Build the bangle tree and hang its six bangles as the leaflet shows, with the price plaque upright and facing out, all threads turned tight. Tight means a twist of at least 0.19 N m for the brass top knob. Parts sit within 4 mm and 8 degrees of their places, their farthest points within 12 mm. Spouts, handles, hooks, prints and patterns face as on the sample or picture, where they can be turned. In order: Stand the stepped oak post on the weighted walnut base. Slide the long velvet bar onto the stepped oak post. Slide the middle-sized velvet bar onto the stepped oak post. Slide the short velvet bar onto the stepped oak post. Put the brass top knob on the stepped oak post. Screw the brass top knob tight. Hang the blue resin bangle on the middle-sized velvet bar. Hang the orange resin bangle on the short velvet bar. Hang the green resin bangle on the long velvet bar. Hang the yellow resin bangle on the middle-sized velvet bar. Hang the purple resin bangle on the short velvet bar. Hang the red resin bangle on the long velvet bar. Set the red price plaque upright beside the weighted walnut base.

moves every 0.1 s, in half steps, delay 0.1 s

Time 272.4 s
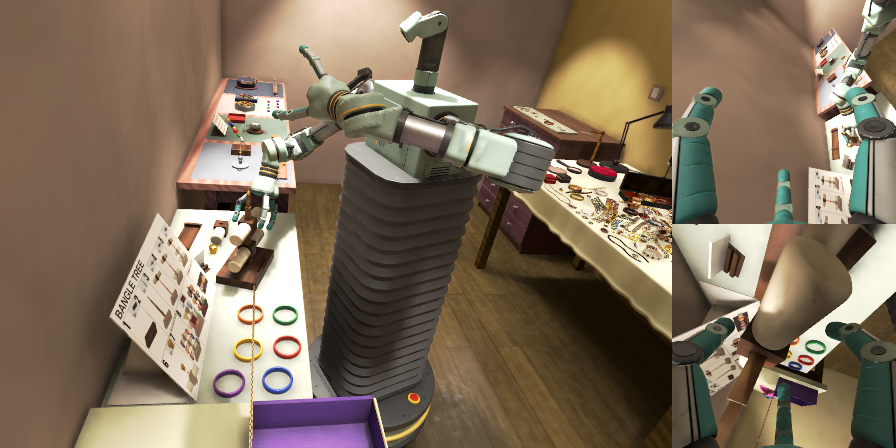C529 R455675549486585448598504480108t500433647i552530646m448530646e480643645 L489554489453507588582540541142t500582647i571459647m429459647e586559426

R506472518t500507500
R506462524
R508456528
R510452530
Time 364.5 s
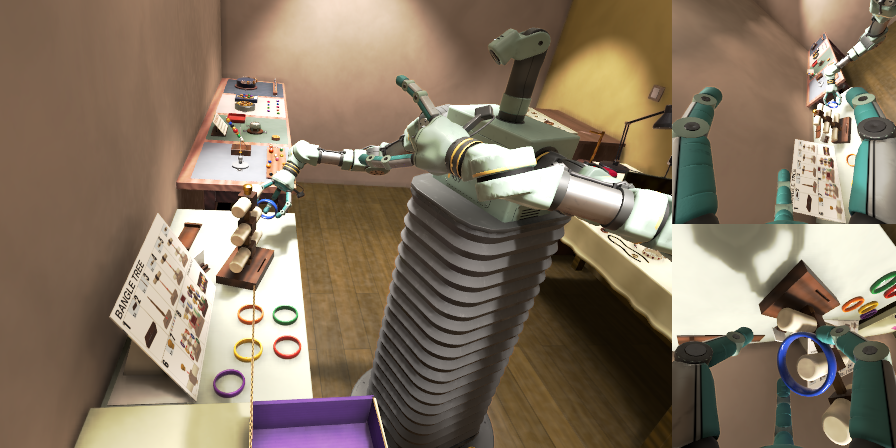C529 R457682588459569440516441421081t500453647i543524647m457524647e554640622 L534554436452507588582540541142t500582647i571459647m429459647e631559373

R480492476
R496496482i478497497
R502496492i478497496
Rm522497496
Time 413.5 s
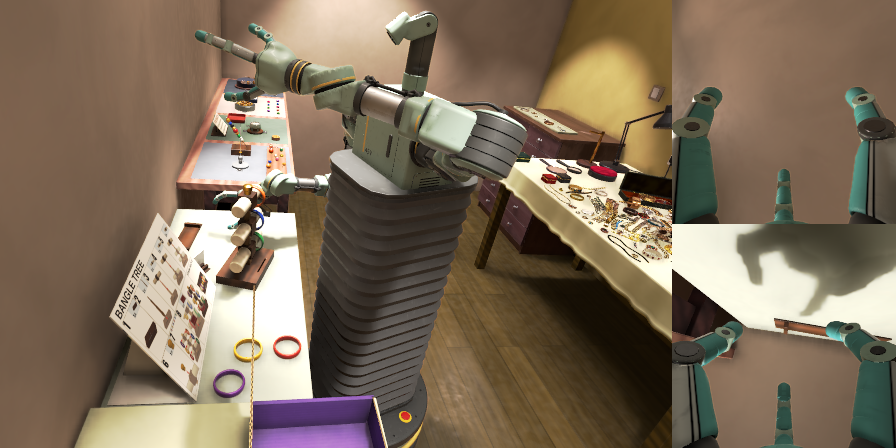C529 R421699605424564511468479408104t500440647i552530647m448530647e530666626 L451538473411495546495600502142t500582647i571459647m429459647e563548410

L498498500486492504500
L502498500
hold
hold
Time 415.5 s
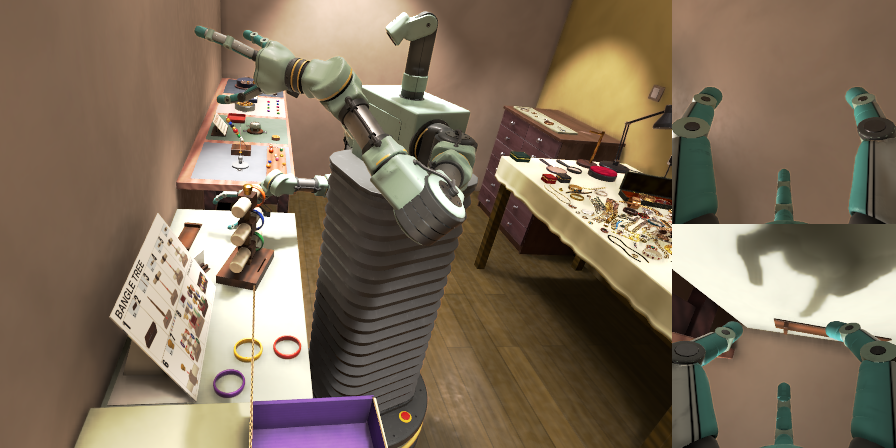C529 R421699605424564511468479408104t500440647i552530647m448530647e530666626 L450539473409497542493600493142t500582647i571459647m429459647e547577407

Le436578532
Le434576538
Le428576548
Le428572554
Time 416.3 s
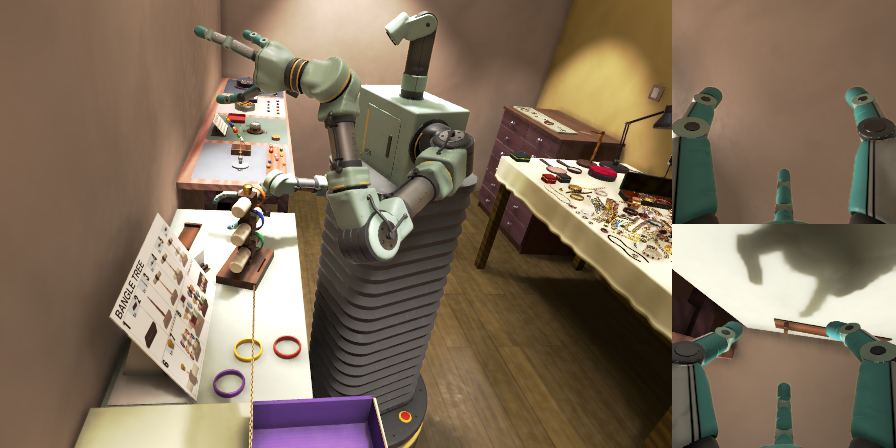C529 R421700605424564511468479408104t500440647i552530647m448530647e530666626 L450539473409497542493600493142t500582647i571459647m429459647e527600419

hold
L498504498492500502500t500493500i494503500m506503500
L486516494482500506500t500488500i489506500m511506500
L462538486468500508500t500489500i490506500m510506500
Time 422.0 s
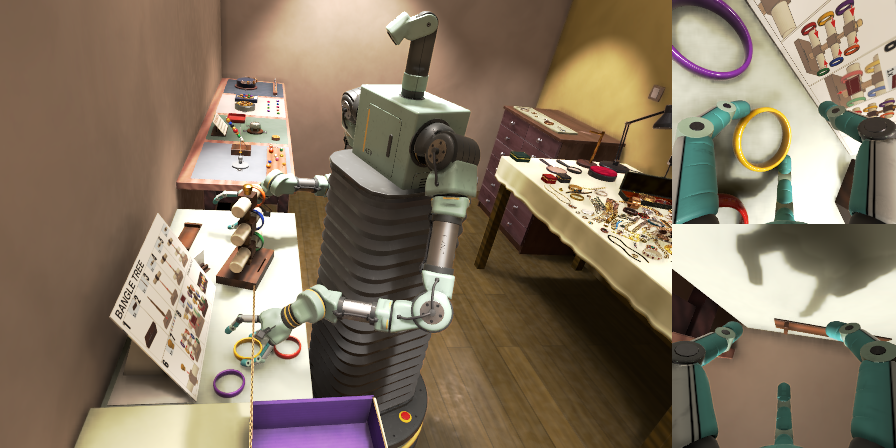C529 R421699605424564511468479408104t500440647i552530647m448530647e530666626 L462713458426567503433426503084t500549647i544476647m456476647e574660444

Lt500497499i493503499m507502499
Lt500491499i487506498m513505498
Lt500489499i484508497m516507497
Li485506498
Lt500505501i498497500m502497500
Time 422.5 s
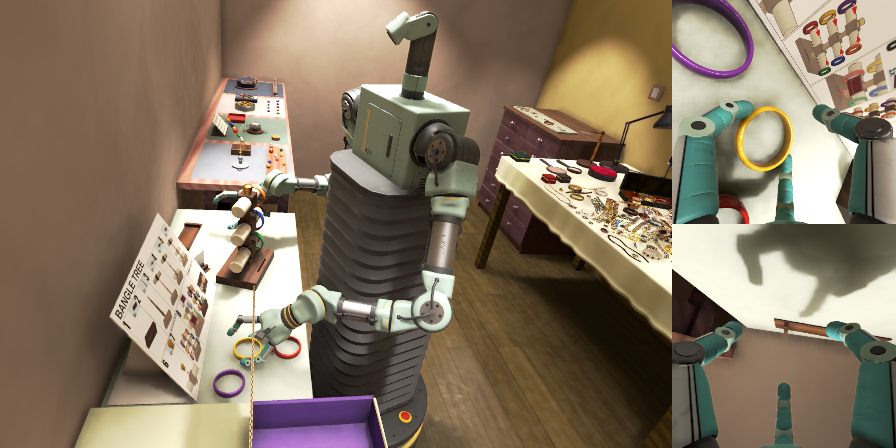C529 R421700605424564511468479408104t500440647i552530647m448530647e529666626 L462714458426567503433426503076t500543646i543479646m457479646e574660444

hold
hold
L500496500i496497500m504497500
Li495498500m505498500
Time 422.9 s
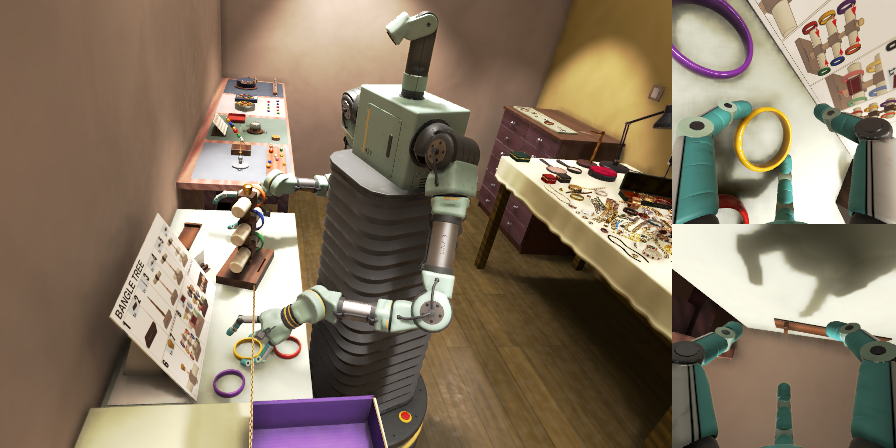C529 R421699605424564511468479408104t500440647i552530647m448530647e530666626 L462714458426567503433426503082t500547647i544476646m456477646e574660444

L502496500
Li495499500m506499500
Li494499500
Li494500500m507500500
L502490500i493500500
L502472500
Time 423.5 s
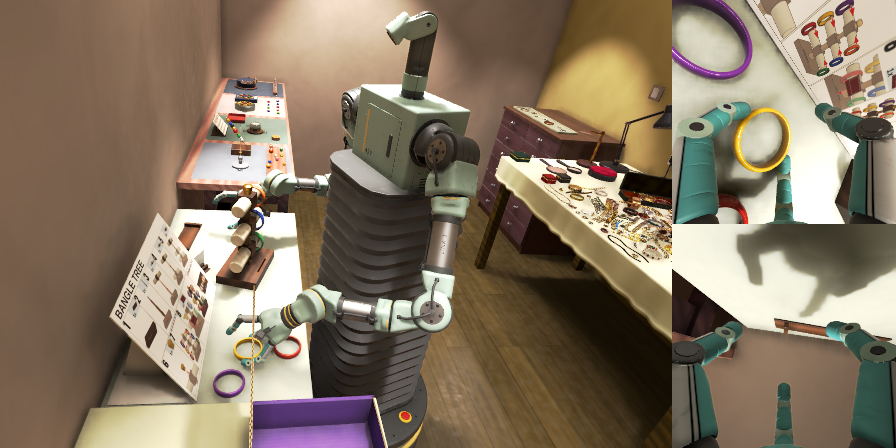C529 R421699605424564511468479408104t500440647i552530647m448530647e530666626 L462713458426567503433426503083t500548647i544475647m456475647e574660444

L500454502506500498500i492501500m508501500e498492486
L496440504516498494500i492502500
L492442512528496488500i491503500m509502500
L484452522542494482500
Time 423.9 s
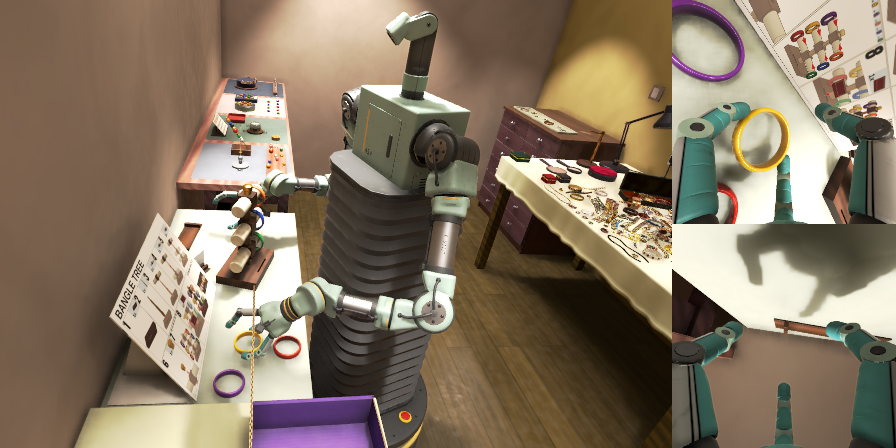C529 R421699605424564511468479408104t500440647i552530647m448530647e530666626 L462705459428569507431428497083t500548647i543474647m457474647e573657440

L478466534552490476500i491503499m509503499
L474474540556488472500i490503499m510503499
L470478546556486468500
L470482550554484466500i490503499
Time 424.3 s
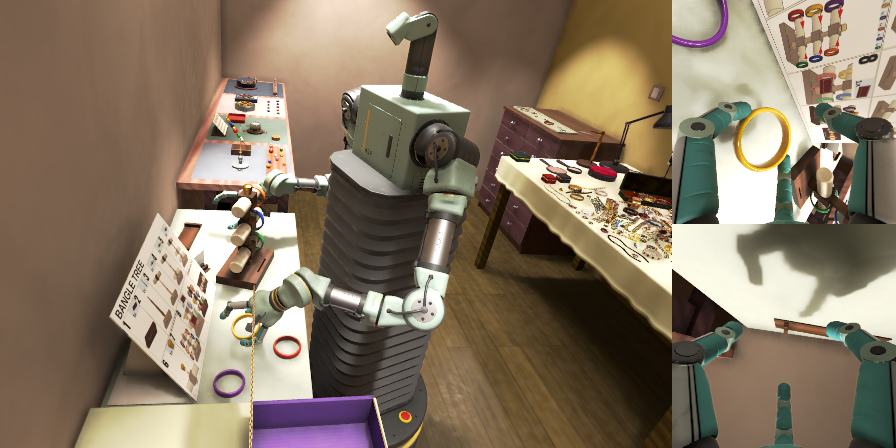C529 R421699605424564511468479408104t500440647i552530647m448530647e530666626 L458701464436573523423441474082t500548647i543475647m457475647e566654437

L468480554552482464500i489503499m511503499e426488514
L470480558548480462500
L468476560546480460500i489503498m512503499
L468474560544478458500i488503498
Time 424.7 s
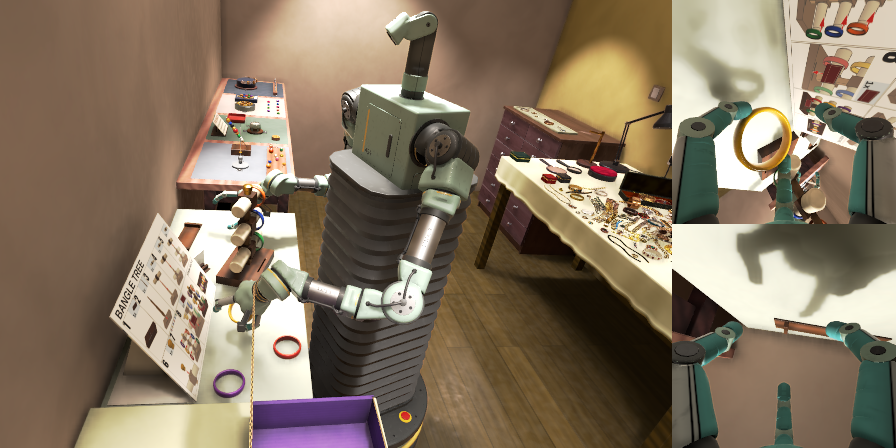C529 R421699605424564511468479408104t500440647i552530647m448530647e530666626 L453698474449576540418470451081t500548647i543476647m457476647e554652438

L470470562544478456500m512503498
L470468566542476456500i488502498m513503498
L470462568540476454500
L472460572538474454500i487502498m513502498
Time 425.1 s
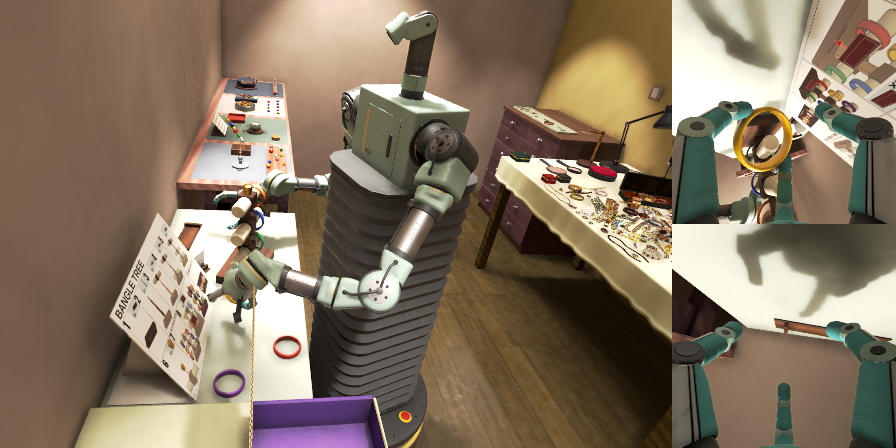C529 R421700605424564511468479408104t500440647i552530647m448530647e530666626 L447693485462575554423506437081t500548647i543477646m457477647e541648441

L474456576536474452500m513502498
L476456580534474452500i486502499
L480456582530476452500m514502498
L486460580526478456500i485502499
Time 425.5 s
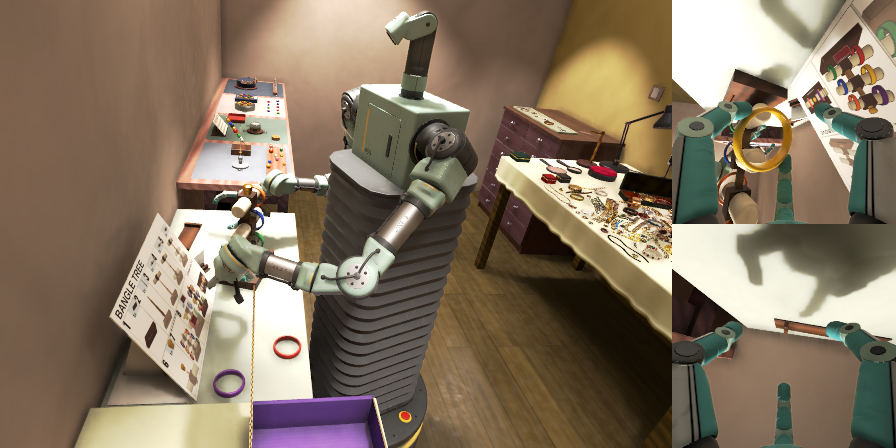C529 R421700605424564511468479408104t500440647i552530647m448530647e530666626 L442686501476571566443544431081t500548647i543477646m457477646e526643448

L492466572522480464500
L500476562518484472500
L504486544512490482500i484501499m515501499
L504492524
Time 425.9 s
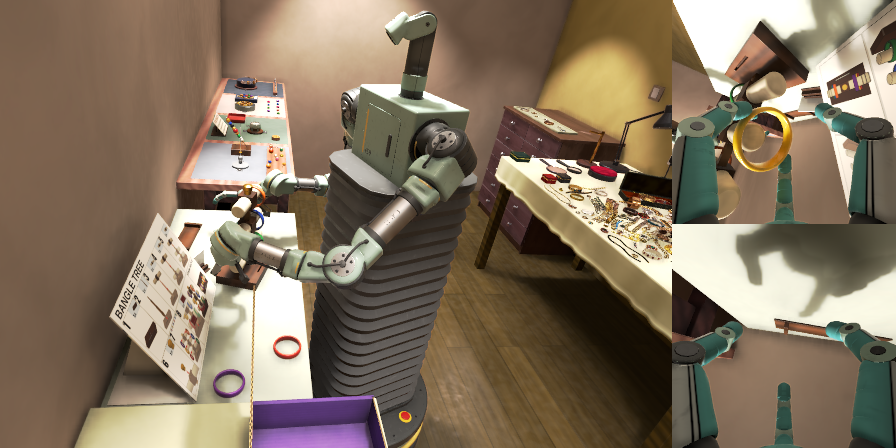C529 R421700605424564511468479408104t500440647i552530647m448530647e530666626 L441681512481567572459561432081t500548647i543477646m457477646e521641452

Lm515501498
Li483502498
Lm516502498
hold
Lm517502498
hold
L504498498i482503497
Lm518502498
hold
Li482503497
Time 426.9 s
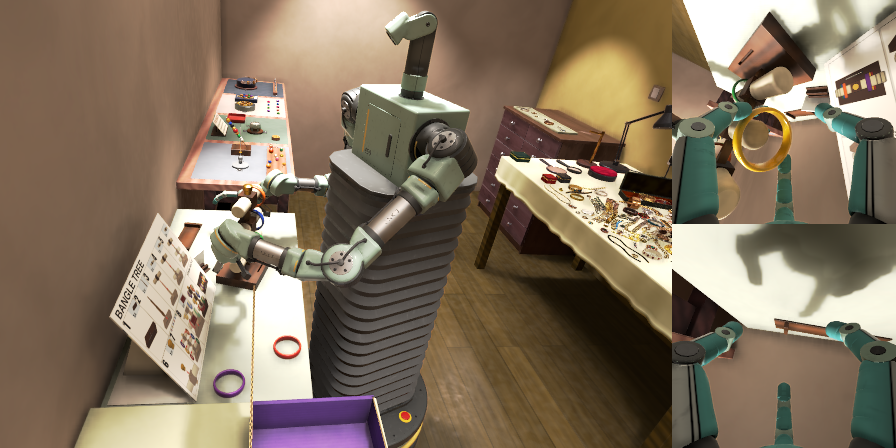C529 R421700605424564511468479408104t500440647i552530647m448530647e530666626 L441681513482567572461563433081t500548647i542476647m457476647e520641453

Li481503497m519502497
hold
L504498502
L506498512m520502497
L510498526498498500500
L510498536
L510498538i480503497m521502497
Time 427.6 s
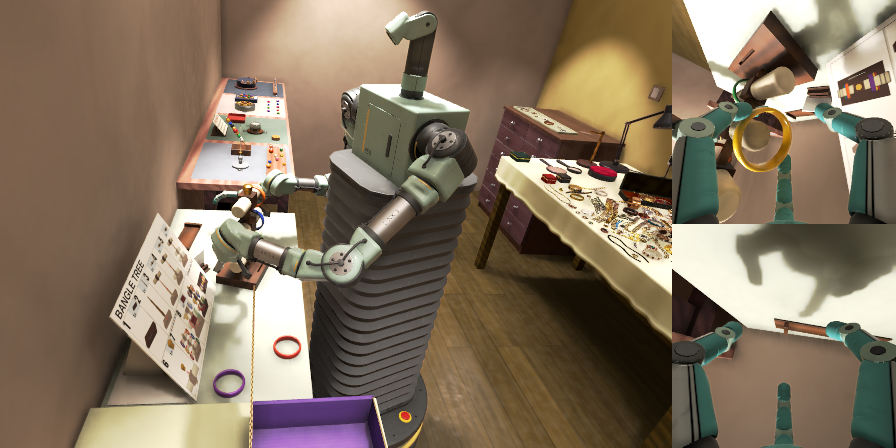C529 R421700605424564511468479408104t500440647i552530647m448530647e530666626 L442681515482567572461562432081t500548647i542476647m457476647e520642454

L510498538
L510500538
L510500536
L508500534m522503497
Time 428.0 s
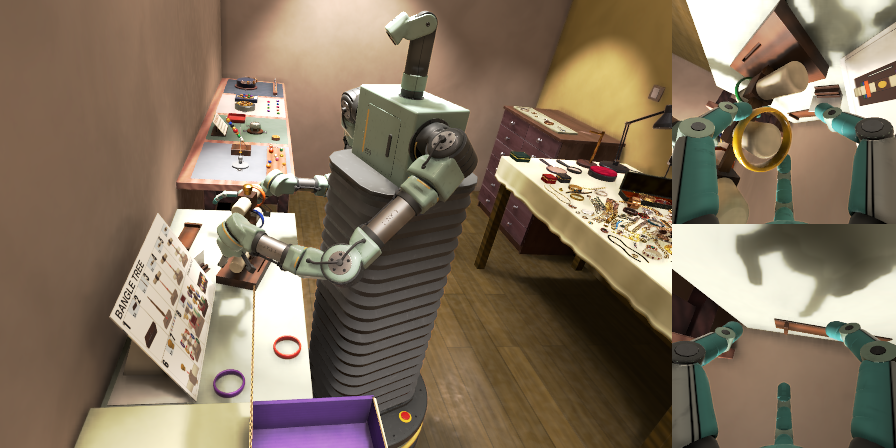C529 R421700605424564511468479408104t500440647i552530647m448530647e530666626 L443682522482567571461562432081t500548647i542476647m457476647e520643456

L508502528m522503496
L506506522i479504496
L506508512m523503496
L504508506t500504500i482502497m519501497
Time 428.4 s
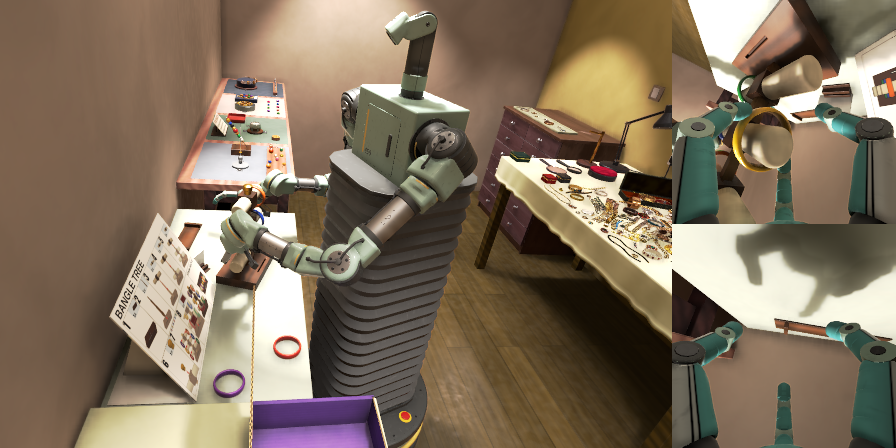C529 R421700605424564511468479408104t500440647i552530647m448530647e530666626 L444682527482567572461562432081t500548647i542476647m457476647e520644459

L502504500i483501497
L500502498t500504500i484500498m518500497
L500500496t500504500i485499498m516499498
Li486499499m514499498
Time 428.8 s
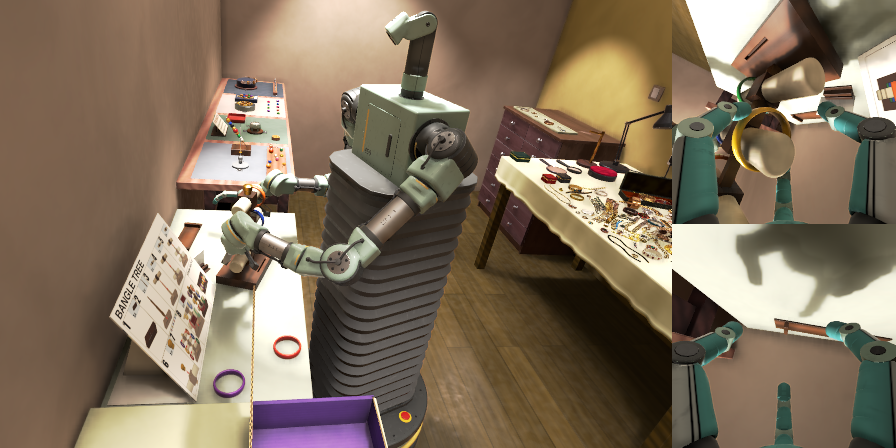C529 R421700605424564511468479408104t500440647i552530647m448530647e530666626 L444684528482567572461562432084t500551647i543475646m458475647e520645460

L502500496t500504500i488499499m512499499
Li489499499m511499499
Lt500504500i492498500m508498500
L502498498i494498500m507499500
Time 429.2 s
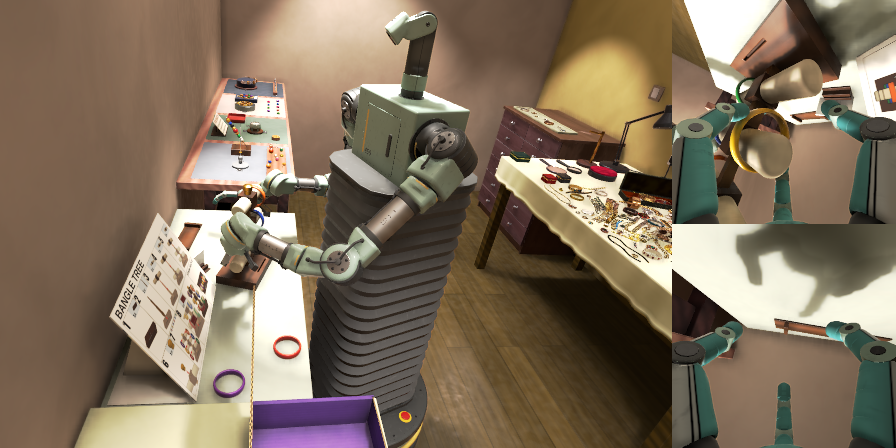C529 R421700605424564511468479408104t500440647i552530647m448530647e530666626 L443684528482567572461562432089t500555647i543472646m457472647e520645460

Li495499500m505499500
Li496500500m504500500
Li497500500m503500500
Li498500500m502500500
Li499500500m501500500
Li500501500m500500499
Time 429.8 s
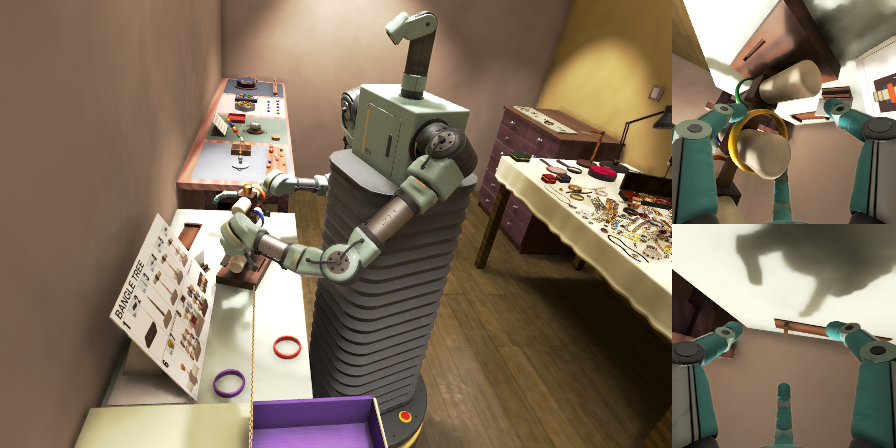C529 R421700605424564511468479408104t500440647i552530647m448530647e530666626 L443685527482567572461562432094t500558647i544470647m456470647e520645460

Li501501500m499500500
Li502501500m498501500
Li503501500m497501500
Li504500500m496501500
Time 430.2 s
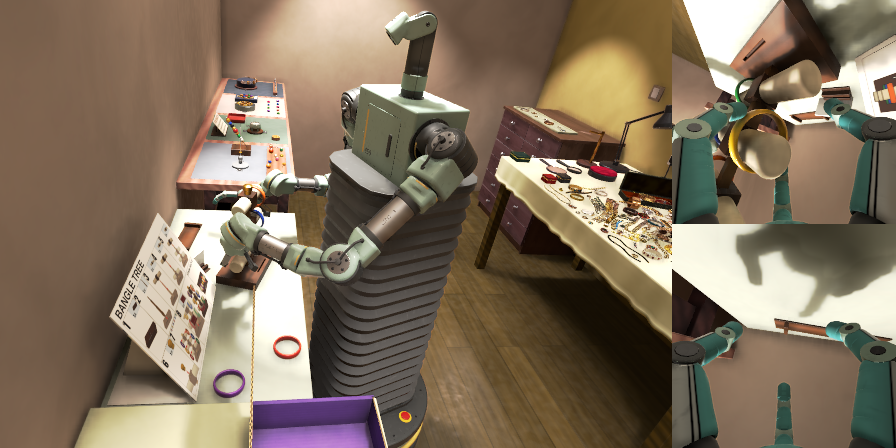C529 R421700605424564511468479408104t500440647i552530647m448530647e530666626 L443685527482567572461562432095t500558647i546471647m454470647e520645460

Li504500500m496501500
hold
Lm498500500
Lt500502500i503499500m497499500
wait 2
Li501499500
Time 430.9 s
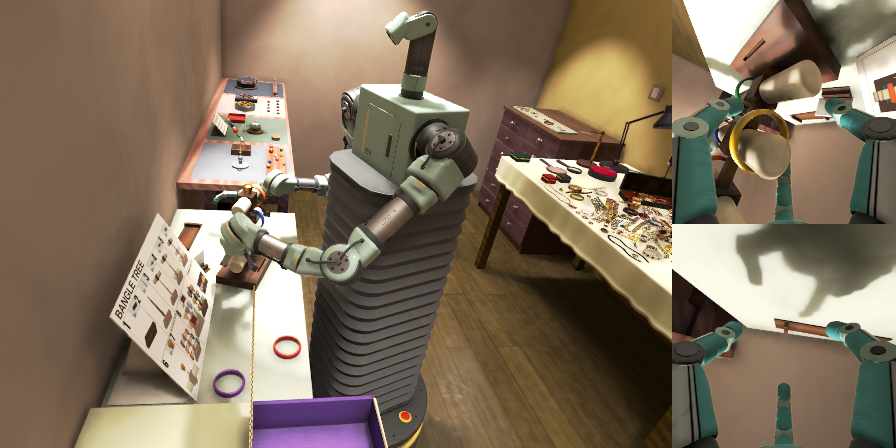C529 R421700605424564511468479408104t500440647i552530647m448530647e530666626 L443685527482567572461562432103t500560647i552470647m448470647e520645460

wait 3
L506486488
L508476478
L510464466
L512460458
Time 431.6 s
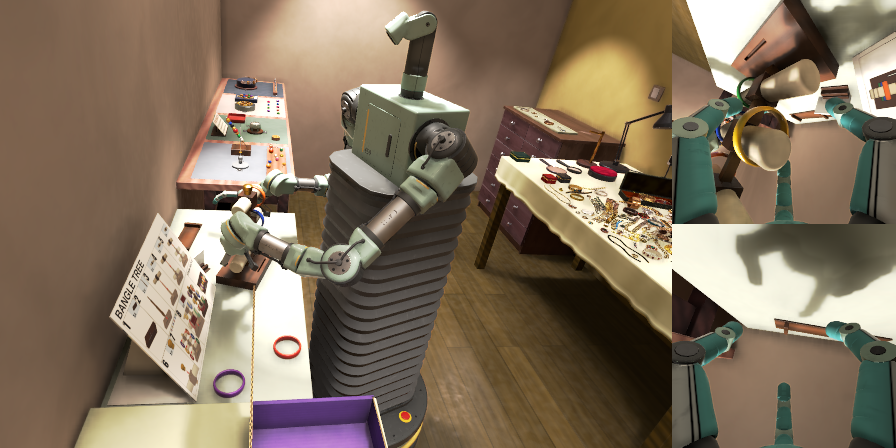C529 R421700605424564511468479408104t500440647i552530647m448530647e530666626 L444682525481567572461562432103t500560647i552470647m448470647e521644458

L512456446494500506500
L510460432486502512500
L500480420472502522500
L492504412460502530500
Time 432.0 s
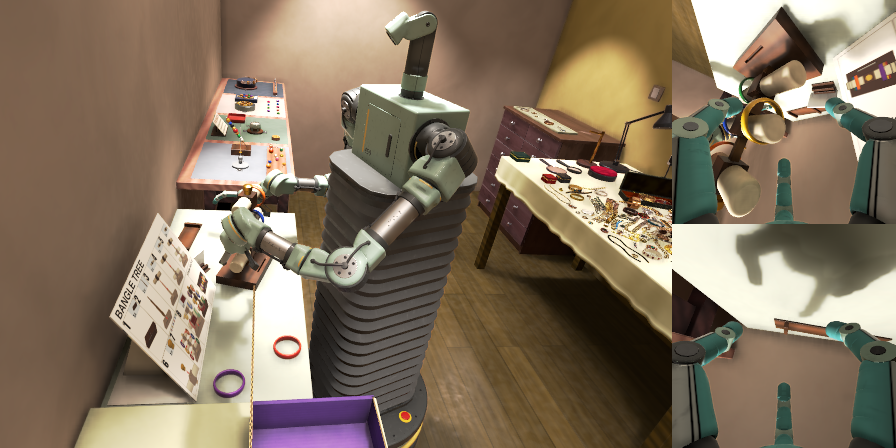C529 R421700605424564511468479408104t500440647i552530647m448530647e530666626 L445676516479570568458557429103t500560647i552470647m448470647e523641450

L491528408450500532500
L493538404444498532500e530506474
L499544400440496530500e532510478
L505544398436494526500e534512480
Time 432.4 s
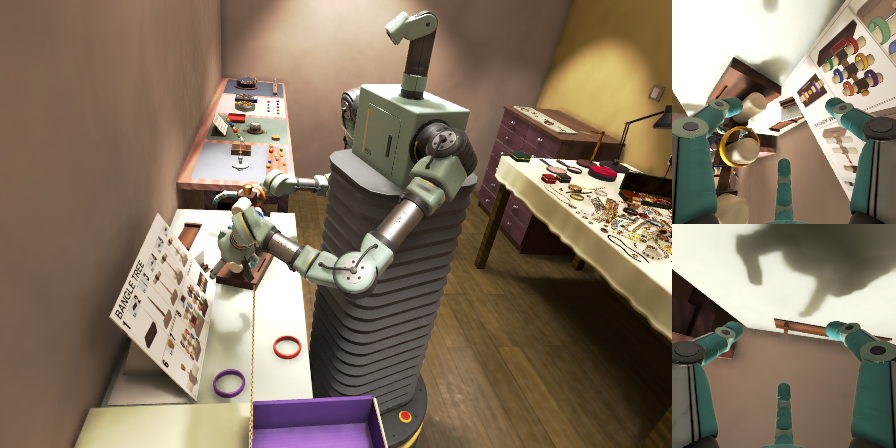C529 R421700605424564511468479408104t500440647i552530647m448530647e530666626 L443681499465582545451525417103t500560647i552470647m448470647e527640443

L513540394434492522500e532510480
L519536392434490518500
L527534388434490512500
L533530386434488508500
